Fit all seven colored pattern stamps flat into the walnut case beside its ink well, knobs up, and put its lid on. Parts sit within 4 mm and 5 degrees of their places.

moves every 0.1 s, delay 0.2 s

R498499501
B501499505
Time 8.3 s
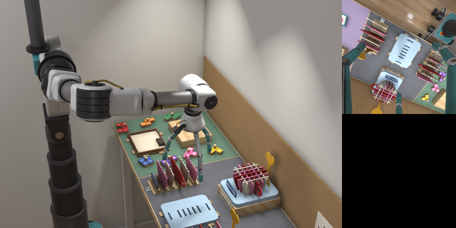C532 R515771607500600500472500596175t500404700i583548700m417548700e442680559

B504498518
B508497535
B512496551
R501499502 B515494562
B516494567
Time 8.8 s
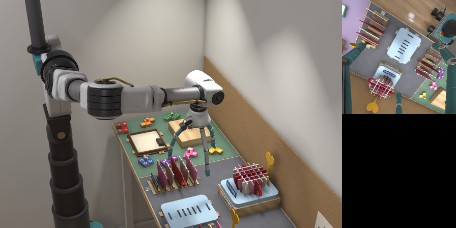C532 R520771614500600500467500595175t500404700i583548700m417548700e450680562

B516494566
B514495559
B511496547
B507497532
hold
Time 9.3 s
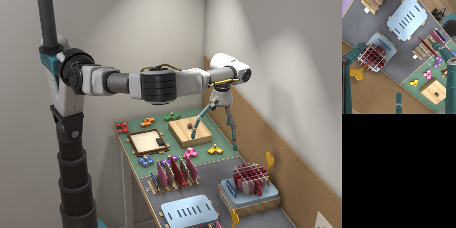C532 R542772647499600500447500585175t500404700i583548700m417548700e486680581

hold
hold
B500500501
hold
R498500500500501500500
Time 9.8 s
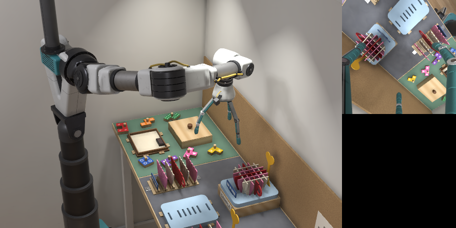C532 R545771656500600500442500581175t500404700i583548700m417548700e493680586

R497500498501502500500
R495501496501503501500
R495502495502504501500e495509491
R494503495502504501500e494509490
R492503495503505501500e493512488
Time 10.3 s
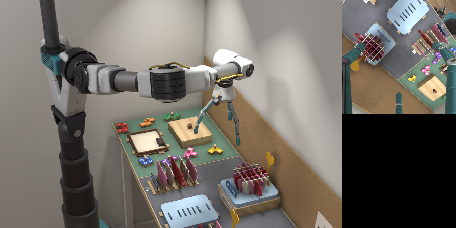C532 R545772656499600501443499582175t500404700i583548700m417548700e493681586

R490505495504506502500e493515487
R489507497504506502500
R489509498505507503500
R487510501505507503500
R485511503506507504500
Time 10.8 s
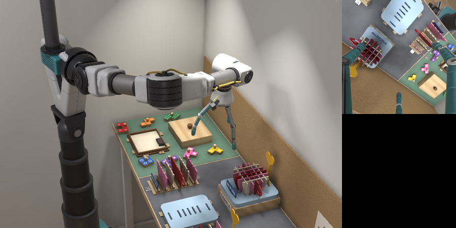C532 R542774654497600505450494586175t500404700i583548700m417548700e491685581

R483512507506507504500e494527488
R482512511507506504500e495531489
R481513516507506505500e498534492
R479513521508505506500e498535492
R478514526508504506500e501535496
